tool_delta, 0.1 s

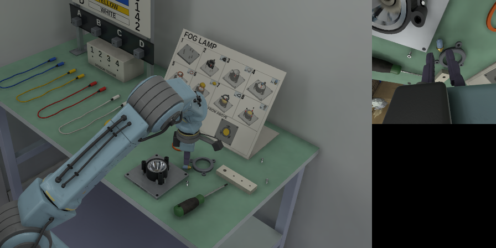R 49 958 1089, 0 100 0, 10 0 99, 20. Base. Camera 1807, 3 60 80, 100 -5 0

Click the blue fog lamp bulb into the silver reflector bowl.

R493502506500500486500 B500500500
